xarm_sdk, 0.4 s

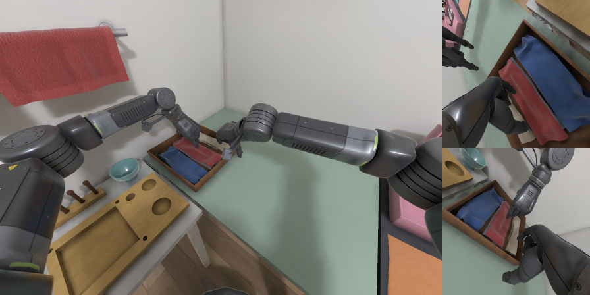R 578 84 895, 30 -4 -95, 51 85 12, 55, tips 15 -1 124, 15 94 125, 6 44 74, -10 40 66, -21 39 59. L 644 273 855, 48 22 -85, 30 87 40, 48, tips 15 -4 125, 15 -90 126, 6 -44 74, -10 -40 66, -22 -39 60. Base. Head 12 32. Camera 172 20 1262, 73 17 -66, 20 -98 -3
right.set_servo_cartesian([578.1, 84.1, 894.5, 172.7, 15.9, 146.8])
right.set_gripper_position(490)
right.move_thumb(14.7, -1.2, 124.1)
right.move_index(14.7, 94.5, 125.4)
right.move_middle(5.9, 43.8, 74.3)
right.move_ring(-10.0, 40.0, 66.1)
right.move_little(-21.1, 39.4, 59.3)
left.set_servo_cartesian([643.9, 272.7, 854.9, 154.8, 20.5, 151.5])
left.set_gripper_position(423)
left.move_thumb(15.1, -4.1, 124.7)
left.move_index(15.3, -90.0, 125.9)
left.move_middle(6.3, -43.6, 74.4)
left.move_ring(-9.9, -39.9, 66.3)
left.move_little(-21.7, -39.2, 60.0)
base.move(0.0, 0.0, 0.0)
head.move(11.6, 31.5)

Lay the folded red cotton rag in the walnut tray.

right.set_servo_cartesian([557.3, 34.6, 905.1, 172.9, 14.8, 143.6])
right.set_gripper_position(489)
right.move_index(14.7, 94.7, 125.4)
right.move_middle(5.8, 43.8, 74.3)
right.move_little(-21.7, 39.1, 59.4)
left.set_servo_cartesian([619.3, 222.3, 864.4, 160.1, 20.7, 158.5])
left.set_gripper_position(482)
left.move_thumb(15.1, 0.9, 124.8)
left.move_index(15.4, -94.0, 125.0)
left.move_little(-21.5, -39.2, 60.1)
base.move(0.1, 0.1, 0.0)
